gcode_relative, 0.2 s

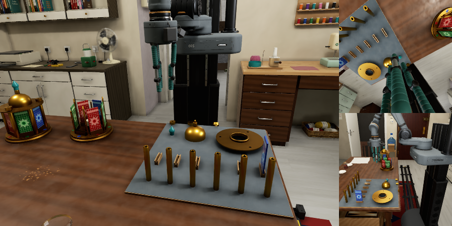R 459 -116 238, -1 0 -100, 4 -100 0, 34. Base. Camera 1176 -21 430, -92 -10 -37, -9 100 -4

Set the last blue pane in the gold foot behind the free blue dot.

G91 G1 X19.6 Y42.5 Z-7.9 A0.0 B-0.1 C-2.0 S33.6
